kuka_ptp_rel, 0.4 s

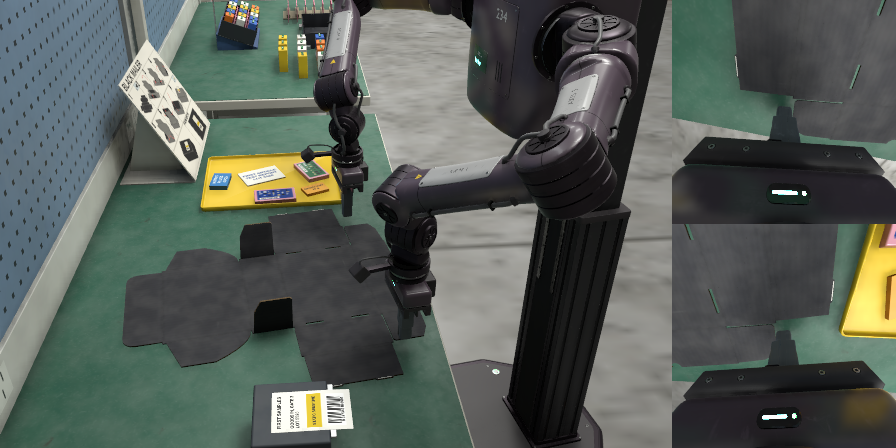R joints 83 51 -120 116 -59 -19 -29, 348 -206 34, 1 0 -100, -1 -100 0, 0. L joints 78 55 -113 115 -61 -20 -35, 353 225 35, 1 0 -100, -1 -100 0, 0. Torso joints 795. Base. Camera 674 1089 806, -19 -83 -52, -97 23 -1

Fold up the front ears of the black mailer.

R: PTP_REL {A1 -0.72, A2 1.11, A3 -0.55, A4 1.77, A5 0.48, A6 -1.67, A7 0.19}
L: PTP_REL {A1 -0.72, A2 1.31, A3 -0.53, A4 1.88, A5 0.56, A6 -1.51, A7 0.13}
